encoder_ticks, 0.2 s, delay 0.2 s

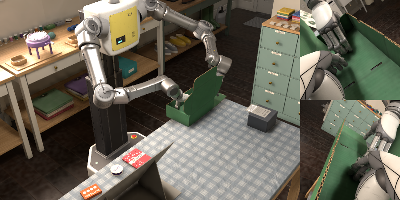R joints 43 34 -61 104 57 -55 -7, 564 -5 897, 1 0 -100, 25 97 0, 76, tips 11 5 133, 25 100 135, 6 95 134, -11 97 131. L joints 47 47 -57 93 89 -61 -48, 612 169 903, 0 5 -100, 2 100 5, 104, tips 7 23 126, 25 -126 127, 7 -126 127, -11 -126 123. Torso joints 847. Base. Camera 1544 -1328 2059, -57 61 -55, 74 67 -4
2535,2430,1350,3235,2694,1421,1973,76,11,5,133,25,100,135,6,95,134,-11,97,131,2585,2579,1402,3108,3065,1355,1503,104,7,23,126,25,-126,127,7,-126,127,-11,-126,123,847,0,0,2048

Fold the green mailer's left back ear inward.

2538,2422,1340,3218,2692,1411,1975,80,11,4,134,26,98,136,5,104,137,-11,97,131,2554,2653,1428,3174,3091,1349,1493,104,8,23,126,25,-125,127,6,-126,127,-12,-126,123,846,0,0,2048
